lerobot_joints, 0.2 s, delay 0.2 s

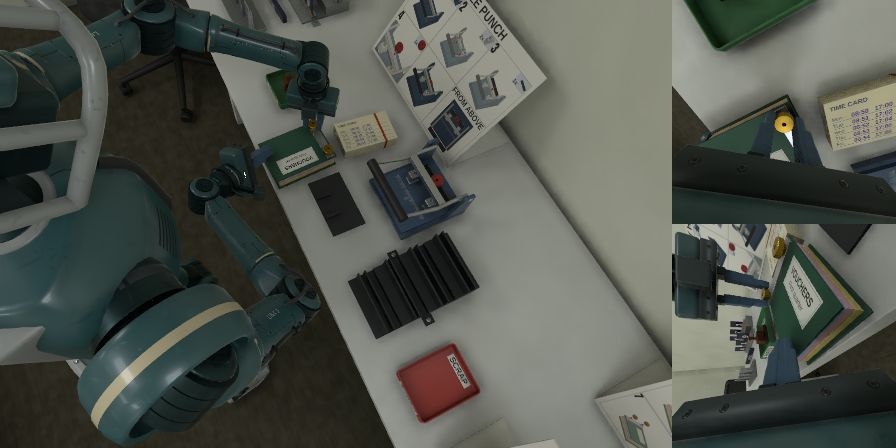R joints 31 -1 -90 84 143 76 -26, 422 130 856, 91 18 -37, -25 -49 -84, 0. L joints 75 18 -96 61 81 -74 -100, 556 114 862, 1 1 -100, 56 -83 0, 23. Torso joints 464. Base. Camera 132 -342 1745, 30 24 -93, 72 -69 5
{"right_j1.pos": 31.3, "right_j2.pos": -0.9, "right_j3.pos": -90.5, "right_j4.pos": 84.0, "right_j5.pos": 143.0, "right_j6.pos": 75.9, "right_j7.pos": -26.1, "right_grip.pos": 0, "left_j1.pos": 74.6, "left_j2.pos": 17.7, "left_j3.pos": -96.2, "left_j4.pos": 61.3, "left_j5.pos": 81.5, "left_j6.pos": -73.6, "left_j7.pos": -99.9, "left_grip.pos": 21, "t1.pos": 464.4, "forward.pos": 0.0, "left.pos": 0.0, "turn_left.pos": 0.0}

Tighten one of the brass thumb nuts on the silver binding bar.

{"right_j1.pos": 31.3, "right_j2.pos": -0.9, "right_j3.pos": -90.4, "right_j4.pos": 83.7, "right_j5.pos": 143.6, "right_j6.pos": 75.8, "right_j7.pos": -26.4, "right_grip.pos": 0, "left_j1.pos": 75.6, "left_j2.pos": 17.5, "left_j3.pos": -98.3, "left_j4.pos": 61.2, "left_j5.pos": 83.2, "left_j6.pos": -72.6, "left_j7.pos": -123.9, "left_grip.pos": 0, "t1.pos": 463.6, "forward.pos": -0.1, "left.pos": 0.1, "turn_left.pos": 0.0}
